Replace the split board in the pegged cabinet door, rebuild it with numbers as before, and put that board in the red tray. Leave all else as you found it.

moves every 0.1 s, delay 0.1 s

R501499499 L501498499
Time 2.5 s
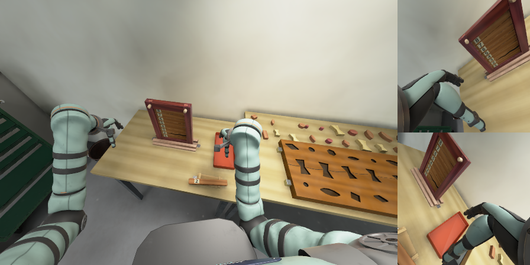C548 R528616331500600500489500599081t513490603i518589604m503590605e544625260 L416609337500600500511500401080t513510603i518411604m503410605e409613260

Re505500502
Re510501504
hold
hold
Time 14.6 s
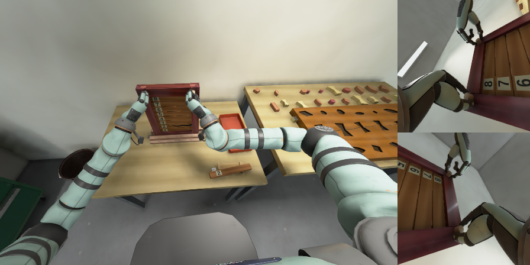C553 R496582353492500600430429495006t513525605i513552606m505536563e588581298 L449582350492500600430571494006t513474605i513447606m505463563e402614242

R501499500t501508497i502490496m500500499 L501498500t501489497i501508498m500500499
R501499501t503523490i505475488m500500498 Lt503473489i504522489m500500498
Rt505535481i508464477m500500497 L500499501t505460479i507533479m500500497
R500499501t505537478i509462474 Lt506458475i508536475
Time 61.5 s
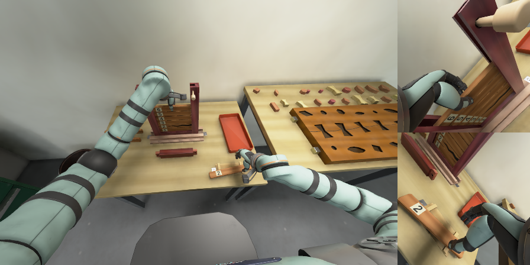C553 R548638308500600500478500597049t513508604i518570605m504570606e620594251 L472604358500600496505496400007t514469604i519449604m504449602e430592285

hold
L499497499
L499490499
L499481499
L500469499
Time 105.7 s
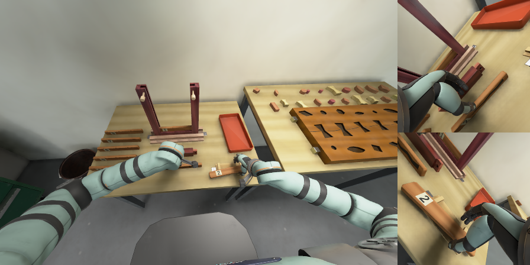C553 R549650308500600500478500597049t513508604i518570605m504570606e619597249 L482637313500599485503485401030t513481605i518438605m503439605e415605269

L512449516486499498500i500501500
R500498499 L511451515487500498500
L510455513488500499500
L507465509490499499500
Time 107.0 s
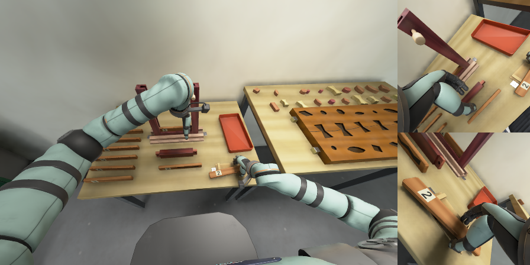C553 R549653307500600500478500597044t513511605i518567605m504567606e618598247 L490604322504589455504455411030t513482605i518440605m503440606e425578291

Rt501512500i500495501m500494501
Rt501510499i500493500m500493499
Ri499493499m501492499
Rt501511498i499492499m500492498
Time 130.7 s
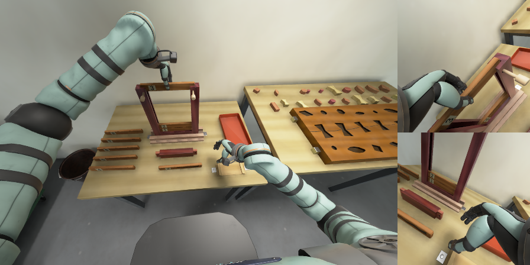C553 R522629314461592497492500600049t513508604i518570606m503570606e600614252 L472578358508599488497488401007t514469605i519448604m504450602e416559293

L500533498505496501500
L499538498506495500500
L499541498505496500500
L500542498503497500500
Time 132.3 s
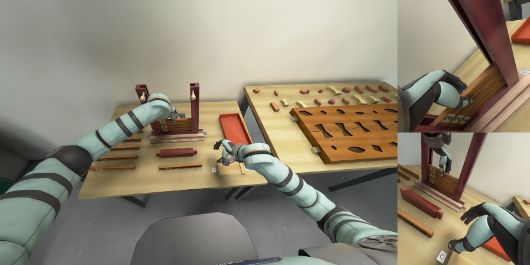C553 R522629314461592497492500600049t513508604i518570606m503570606e600614253 L472627358507600497504497400007t514469605i519449604m504449602e415586284

Lt500497499i500501499m500502499
Lt500501500i500499500m500499500
L500498499t500501500i500499500
L500491499t500502500i500498500m500498500
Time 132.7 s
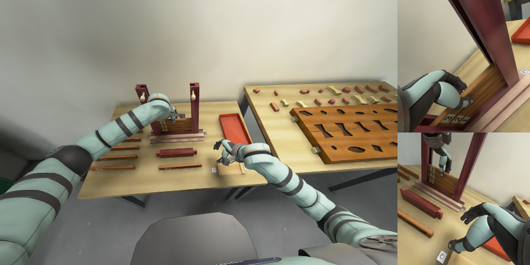C553 R522629314461592497492500600049t513508604i518570606m503570606e600614253 L472627358507600497504497400009t513470605i519448604m504449602e415586284

L500483498t500502500i500497500m500497500
L500476492t500507500i500494501m500494501
L500475484t500511500i500491501m500491502
L498485470i499494501
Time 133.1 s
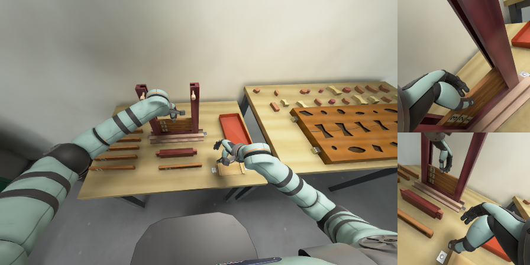C553 R522629314461592497492500600049t513508604i518570606m503570606e600614252 L472621357507600497504497400015t513473605i519445604m504445603e414584284

L493497458t499506499i499497500
L480506460i499500500m500500501
L466512468499500501500
L458515473499500502500
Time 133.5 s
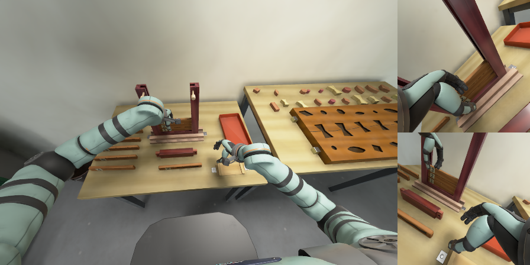C553 R522629314461592497492500600049t513508604i518570606m503570606e599614253 L468619342507600498504498400030t513482604i518439605m504438604e404587278

L456516476
L456516478499500501500
L456516478499500502500
L456516477
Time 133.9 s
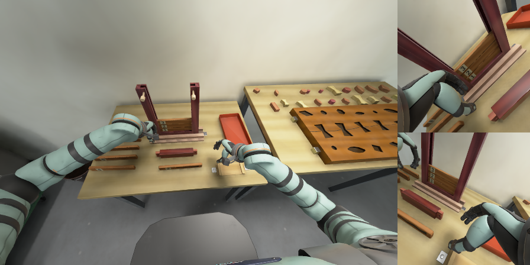C553 R522629314461592497492500600049t513508604i518570606m503570606e600614253 L449626331506600497504497400030t513482604i518439605m504440605e389588263

L456515477500500502500
L457516477
L457516478
L456515478499500502500e481480468
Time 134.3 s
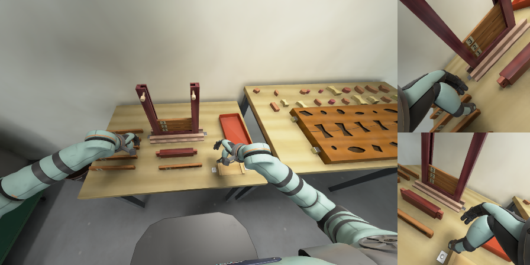C553 R522629314461592497492500600049t513508604i518570606m503570606e600614253 L429634321503600497504497400030t513482604i518439605m504440605e377584246

L457515478e484478471
L460515479500500501500
L463513481500500501500
L472509486
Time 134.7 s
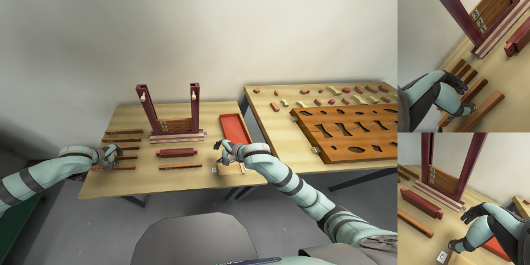C553 R522629314461592497492500600049t513508604i518570606m503570606e600614253 L410641312501600497504497400030t513482604i518439605m504440605e370575232

L482505490500499501500
L492502495
hold
L501499499
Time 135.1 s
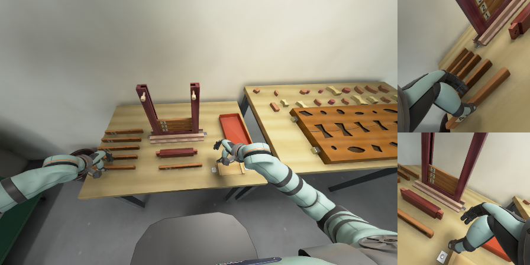C553 R522629314461592497492500600049t513508604i518570606m503570606e600614253 L401644308500600497505497400030t513482604i518439605m504440605e368571227

hold
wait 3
L502498499
hold
hold
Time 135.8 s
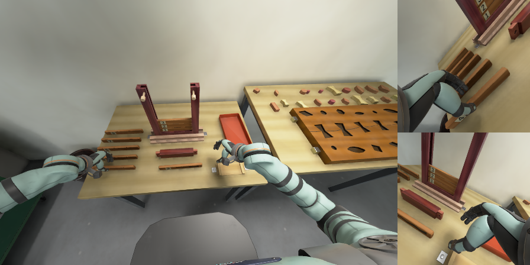C553 R522629314461592497492500600049t513508604i518570606m503570606e600614253 L401645308500600497505497400030t513482604i518439605m504440605e368571227

hold
L500503499500502500500
L499508499500504500500
L500512498500503499500
L500514498500502499500
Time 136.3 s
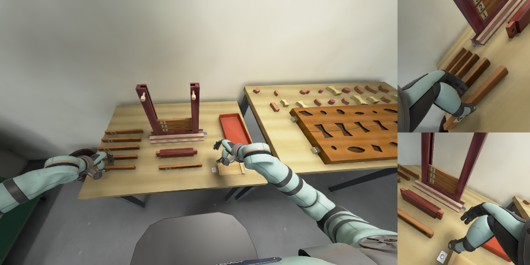C553 R522629314461592497492500600049t513508604i518570606m503570606e600614253 L401647308500600496502496400030t513482604i518439605m504440605e368572227

L500513499
L501510499
L501505499
hold
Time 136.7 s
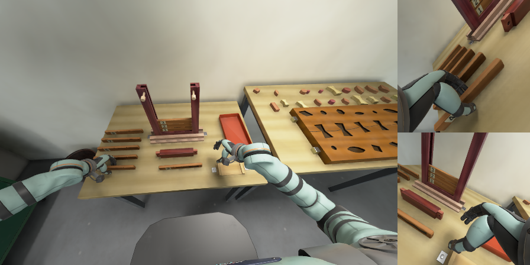C553 R522629314461592497492500600049t513508604i518570606m503570606e600614253 L401653307501600496500496400030t513482604i518439605m504440605e369576227

hold
Lt501495501i500503501m500504501
Lt500494501i501504500m499506499
Lt500493500i501507499m500507498
Lt501491499i501507498m500507497
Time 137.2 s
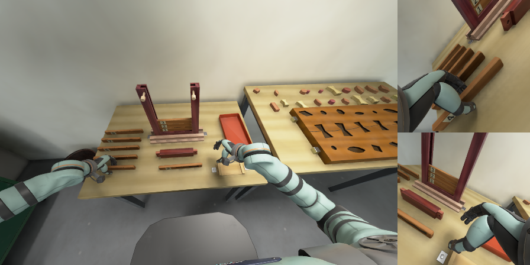C553 R522629314461592497492500600049t513508604i518570606m503570606e600614253 L401653307501600496500496400024t513479605i518441606m504443605e369576227

Lt501490498i500507498m500507497
Lt501491499i500506499m500506498
Lt501492499i499505499m500506498
Lt500491498i499505499m500506498
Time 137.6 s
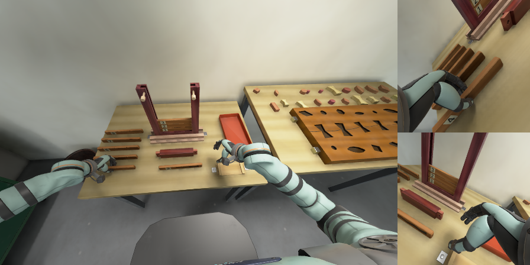C553 R522629314461592497492500600049t513508604i518570606m503570606e600614253 L401653307501600496500496400009t514471604i519448604m503450602e369576226

Lt500489497i499506498
Lt499488497
Lm501504498
hold
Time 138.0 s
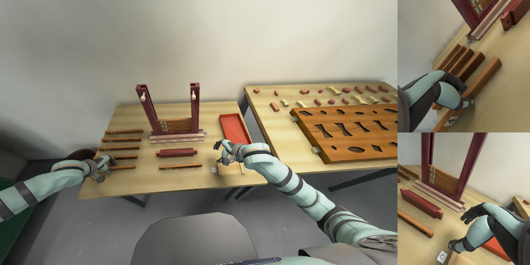C553 R522629314461592497492500600049t513508604i518570606m503570606e600614253 L401653307501600496500496400007t513470605i518450604m503451602e369576227

L501498500
L501492500
L500483499
L501475499
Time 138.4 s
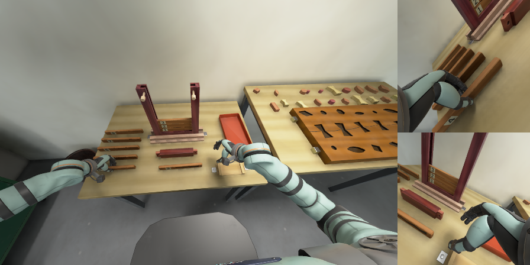C553 R522629314461592497492500600049t513508604i518570606m503570606e600614253 L401652307501600496500496400007t513470605i518450604m504451602e369575227

L503469500
L510466503
L517464506499500500500
L524462509
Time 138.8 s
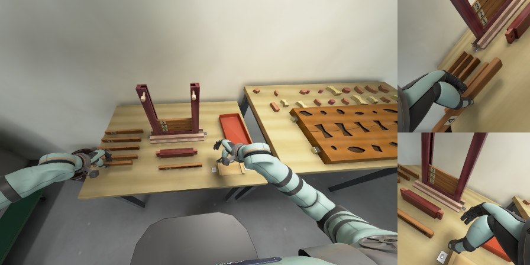C553 R522629314461592497492500600049t513508604i518570606m503570606e600614253 L403640308501600496500496400007t513470605i518450604m504451602e367567227

L528460511499500500500
L530459512499499500500
L530458512
L530458512499500500500
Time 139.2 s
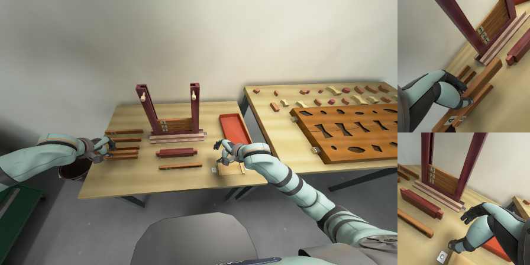C553 R522629314461592497492500600049t513508604i518570606m503570606e600614253 L414623313501600495501495400007t513470605i518450604m504451602e368564235

L530458511
L530459511499500500500
L530460512499499500500
L530459512
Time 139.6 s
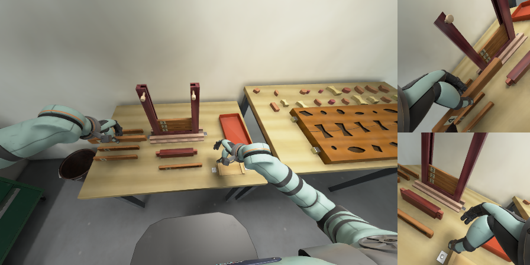C553 R522629314461592497492500600049t513508604i518570606m503570606e600614253 L427605318501600493501493400007t513470605i518450604m504451602e371561249

L530458511
L529459511499500500500
L530459512499499500500
R500499499 L530461515
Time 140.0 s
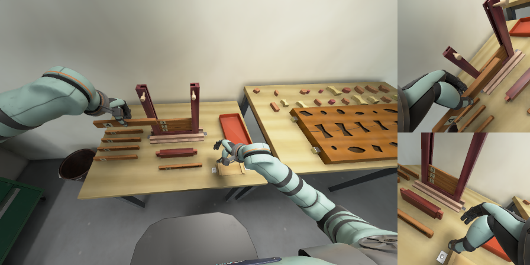C553 R522629314461592497492500600049t513508604i518570606m503570606e600614253 L440587324500600492502492400007t513470605i518450604m504451602e378555264

L531464518
L532470524499500500500
L532476530
L531484535
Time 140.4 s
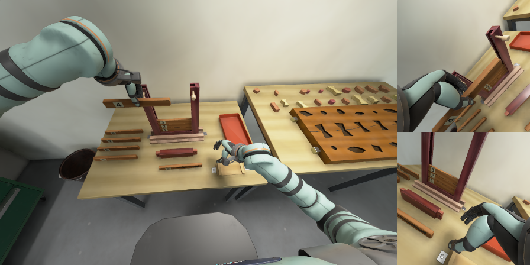C553 R522629314461592497492500600049t513508604i518570606m503570606e600614253 L454572333500600491503491400007t513470605i518450604m504451602e391545279

L528492539500499499500
L525497538
L522499535
L517500527501500500500
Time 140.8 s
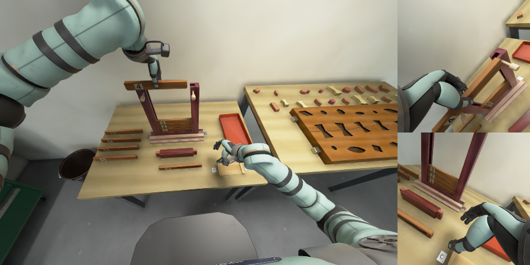C553 R522629314461592497492500600049t513508604i518570606m503570606e599614252 L467567349501599489504489401007t513470605i518450604m504451602e408543290

L510500517
L504500508
hold
hold
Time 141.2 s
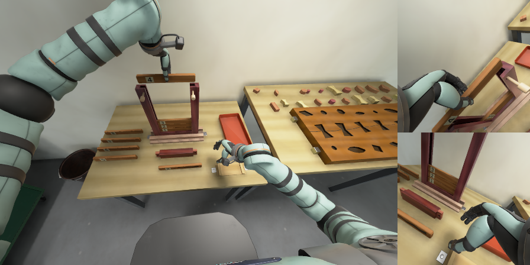C553 R522629314461592497492500600049t513508604i518570606m503570606e599614252 L473568358500599489504489401007t513470605i518450604m504451602e417543294

hold
hold
hold
L498499499
hold
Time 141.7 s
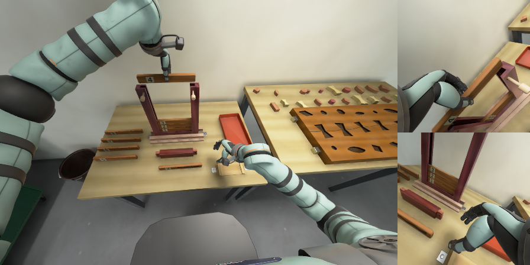C553 R522629314461592497492500600049t513508604i518570606m503570606e599614252 L473568358501599490504489401007t513470605i518450604m504451602e417544294

L498498498
hold
hold
hold
